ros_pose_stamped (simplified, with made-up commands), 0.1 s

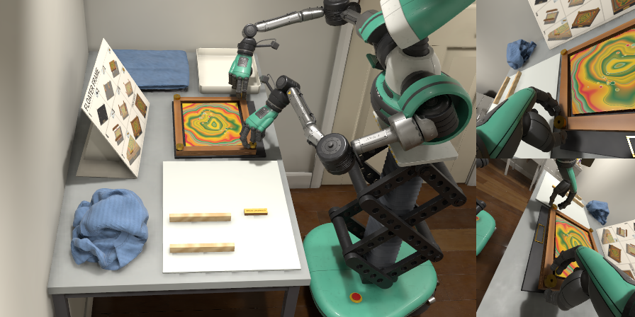R 480 -381 58, 0 0 -100, 34 94 0, 36, tips 15 22 125, 24 72 125, 6 72 125, -10 40 66, -22 39 59. L 485 -88 58, 0 -1 -100, -90 -43 1, 36, tips 15 -21 125, 23 -72 126, 7 -72 125, -10 -40 66, -21 -39 59. Base. Camera 820 1509 1300, -14 -76 -63, -99 12 7
right_pose: {position: {x: 0.4805, y: -0.3807, z: 0.0575}, orientation: {x: -0.175, y: -0.985, z: -0.001, w: 0.000}}
right_gripper: {position: 0.0357}
right_thumb: {thumb_x: 0.0150, thumb_y: 0.0216, thumb_z: 0.1247}
right_index: {index_x: 0.0237, index_y: 0.0723, index_z: 0.1252}
right_middle: {middle_x: 0.0063, middle_y: 0.0722, middle_z: 0.1252}
right_ring: {ring_x: -0.0098, ring_y: 0.0403, ring_z: 0.0661}
right_little: {little_x: -0.0217, little_y: 0.0392, little_z: 0.0590}
left_pose: {position: {x: 0.4846, y: -0.0884, z: 0.0576}, orientation: {x: 0.847, y: -0.532, z: 0.001, w: 0.004}}
left_gripper: {position: 0.0355}
left_thumb: {thumb_x: 0.0147, thumb_y: -0.0215, thumb_z: 0.1248}
left_index: {index_x: 0.0235, index_y: -0.0718, index_z: 0.1256}
left_middle: {middle_x: 0.0066, middle_y: -0.0723, middle_z: 0.1253}
left_ring: {ring_x: -0.0101, ring_y: -0.0400, ring_z: 0.0659}
left_little: {little_x: -0.0211, little_y: -0.0389, little_z: 0.0594}
base: {forward: 0.0000, left: 0.0000, turn_left: 0.000}

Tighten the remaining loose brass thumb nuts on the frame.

right_pose: {position: {x: 0.4807, y: -0.3808, z: 0.0498}, orientation: {x: -0.175, y: -0.985, z: -0.001, w: 0.000}}
right_gripper: {position: 0.0356}
right_thumb: {thumb_x: 0.0151, thumb_y: 0.0215, thumb_z: 0.1247}
right_index: {index_x: 0.0237, index_y: 0.0719, index_z: 0.1251}
right_middle: {middle_x: 0.0063, middle_y: 0.0719, middle_z: 0.1252}
right_ring: {ring_x: -0.0099, ring_y: 0.0406, ring_z: 0.0657}
right_little: {little_x: -0.0214, little_y: 0.0392, little_z: 0.0587}
left_pose: {position: {x: 0.4842, y: -0.0882, z: 0.0508}, orientation: {x: 0.847, y: -0.532, z: 0.002, w: 0.004}}
left_thumb: {thumb_x: 0.0149, thumb_y: -0.0219, thumb_z: 0.1247}
left_index: {index_x: 0.0234, index_y: -0.0719, index_z: 0.1255}
left_middle: {middle_x: 0.0065, middle_y: -0.0718, middle_z: 0.1253}
left_ring: {ring_x: -0.0102, ring_y: -0.0399, ring_z: 0.0659}
left_little: {little_x: -0.0211, little_y: -0.0390, little_z: 0.0588}
